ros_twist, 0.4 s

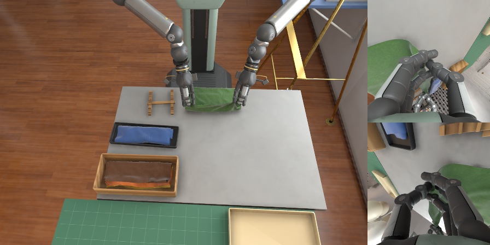R 699 -37 859, 57 18 -80, -82 0 -58, 0, tips 0 -2 143, 23 -5 143, 0 12 150, -23 -8 143. L 690 195 866, 56 -24 -79, 81 -1 58, 0, tips 0 3 143, 23 8 143, 0 -10 150, -23 7 143. Base. Camera 1456 16 1870, -54 -6 -84, -5 100 -4

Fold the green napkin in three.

right_twist: {linear: {x: -0.036, y: 0.000, z: -0.007}, angular: {x: -0.04, y: -0.15, z: -0.04}}
right_gripper: {position: 0.000}
right_thumb: {thumb_x: 0.000, thumb_y: 0.000, thumb_z: 0.000}
right_index: {index_x: 0.000, index_y: 0.000, index_z: 0.000}
right_middle: {middle_x: 0.000, middle_y: 0.000, middle_z: 0.000}
right_ring: {ring_x: 0.000, ring_y: 0.000, ring_z: 0.000}
left_twist: {linear: {x: -0.049, y: 0.000, z: -0.005}, angular: {x: 0.05, y: -0.15, z: 0.04}}
left_gripper: {position: 0.000}
left_thumb: {thumb_x: 0.000, thumb_y: 0.000, thumb_z: 0.000}
left_index: {index_x: 0.000, index_y: 0.000, index_z: 0.000}
left_middle: {middle_x: 0.000, middle_y: 0.000, middle_z: 0.000}
left_ring: {ring_x: 0.000, ring_y: 0.000, ring_z: 0.000}
cmd_vel: {linear: {x: 0.000, y: 0.000}, angular: {z: 0.000}}
